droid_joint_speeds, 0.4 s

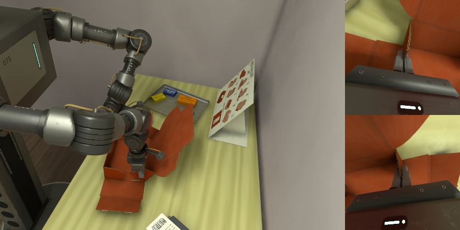R joints 87 1 -120 82 -59 -3 -13, 528 -45 52, 9 1 -100, 8 -100 0, 2. L joints 80 20 -127 117 -64 -63 12, 482 198 39, 61 4 -79, 8 -100 0, 2. Torso joints 781. Base. Camera 661 -691 917, -4 77 -64, 99 12 8

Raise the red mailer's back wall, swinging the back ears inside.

[0.00, 0.00, 0.00, 0.00, 0.00, 0.00, 0.00, 1.00, 0.00, 0.00, 0.01, 0.01, -0.02, 0.00, 0.03, 0.83, 0.000, 0.000, 0.000, 0.000]
